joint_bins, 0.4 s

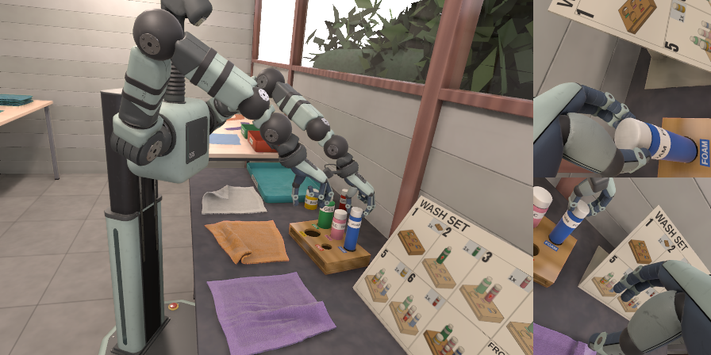R joints 158 21 16 115 13 -9 -27, 514 -177 254, 1 0 -100, 94 33 1, 49, tips 13 8 105, 20 70 105, 6 70 105, -8 34 55. L joints 127 -15 18 72 15 -17 6, 641 12 169, -1 1 -100, -99 10 1, 27, tips 13 -16 104, 20 -56 105, 5 -55 105, -9 -36 47. Torso joints 717. Base. Camera 586 -918 578, -22 91 -34, 96 27 8

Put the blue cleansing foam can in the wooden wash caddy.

128 128 128 128 128 128 128 156 128 128 128 128 128 128 128 128 128 128 128 128 124 128 128 128 129 132 128 38 128 128 128 128 128 128 128 128 128 128 128 128 128 128 128 128
